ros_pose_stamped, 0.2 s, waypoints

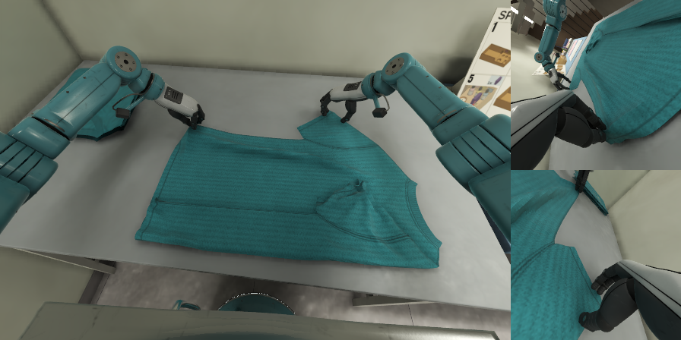R 707 -224 22, 14 -5 -99, 52 85 3, 47, tips 15 16 124, 21 78 125, 4 78 126. L 618 215 45, 26 -2 -97, 6 100 0, 0, tips 12 -37 125, 21 -49 125, 3 -49 126. Base. Head 3 56. Camera 162 4 494, 56 3 -83, 5 -100 0
right_pose: {position: {x: 0.7066, y: -0.2241, z: 0.0218}, orientation: {x: 0.271, y: 0.960, z: -0.006, w: 0.076}}
right_gripper: {position: 0.0466}
right_thumb: {thumb_x: 0.0148, thumb_y: 0.0162, thumb_z: 0.1240}
right_index: {index_x: 0.0212, index_y: 0.0777, index_z: 0.1253}
right_middle: {middle_x: 0.0037, middle_y: 0.0780, middle_z: 0.1258}
left_pose: {position: {x: 0.6177, y: 0.2146, z: 0.0448}, orientation: {x: 0.032, y: 0.991, z: -0.004, w: 0.132}}
left_gripper: {position: 0.0000}
left_thumb: {thumb_x: 0.0123, thumb_y: -0.0371, thumb_z: 0.1251}
left_index: {index_x: 0.0212, index_y: -0.0488, index_z: 0.1252}
left_middle: {middle_x: 0.0034, middle_y: -0.0492, middle_z: 0.1256}
base: {forward: 0.0000, left: 0.0000, turn_left: 0.000}
head: {pan: 0.055, tilt: 0.978}

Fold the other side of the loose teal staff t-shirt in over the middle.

right_pose: {position: {x: 0.7066, y: -0.2241, z: 0.0198}, orientation: {x: 0.267, y: 0.960, z: -0.004, w: 0.081}}
right_gripper: {position: 0.0465}
right_thumb: {thumb_x: 0.0146, thumb_y: 0.0160, thumb_z: 0.1239}
right_index: {index_x: 0.0216, index_y: 0.0776, index_z: 0.1257}
right_middle: {middle_x: 0.0038, middle_y: 0.0782, middle_z: 0.1252}
left_pose: {position: {x: 0.6185, y: 0.2137, z: 0.0452}, orientation: {x: 0.032, y: 0.990, z: -0.004, w: 0.140}}
left_thumb: {thumb_x: 0.0199, thumb_y: -0.0772, thumb_z: 0.1044}
left_index: {index_x: 0.0178, index_y: -0.0246, index_z: 0.1124}
left_middle: {middle_x: 0.0053, middle_y: -0.0365, middle_z: 0.1184}
base: {forward: 0.0002, left: -0.0001, turn_left: 0.000}
head: {pan: 0.057, tilt: 0.977}
